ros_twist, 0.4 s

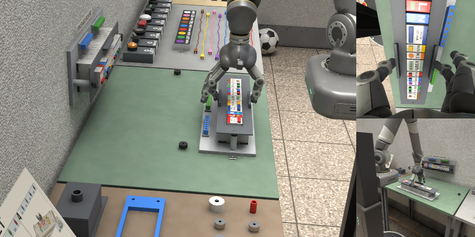R 364 -112 93, 0 0 -100, 100 1 0, 94, tips 0 -61 176, 30 94 176, 0 56 178, -30 94 176. Camera 417 1530 837, 7 -89 -45, -100 -9 4

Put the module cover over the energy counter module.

twist: {linear: {x: 0.000, y: -0.001, z: -0.028}, angular: {x: 0.00, y: 0.00, z: 0.00}}
gripper: {position: 0.079}
thumb: {thumb_x: 0.000, thumb_y: 0.000, thumb_z: 0.000}
index: {index_x: 0.000, index_y: 0.000, index_z: 0.000}
middle: {middle_x: 0.000, middle_y: 0.000, middle_z: 0.000}
ring: {ring_x: 0.000, ring_y: 0.000, ring_z: 0.000}
